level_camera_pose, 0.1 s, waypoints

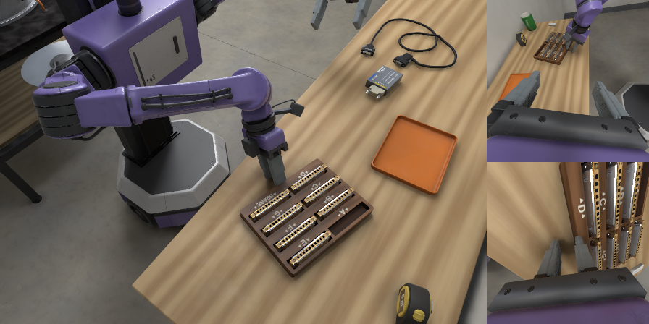R 52 615 421, 25 90 -35, 52 -43 -74, 28. L 202 418 716, -35 51 -79, -77 32 55, 94. Camera 638, -2 80 60, 100 3 0
R513654355525590465552457426028 L551605429465551421423532555094

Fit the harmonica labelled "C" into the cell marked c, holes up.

R521654351522591464547457422028
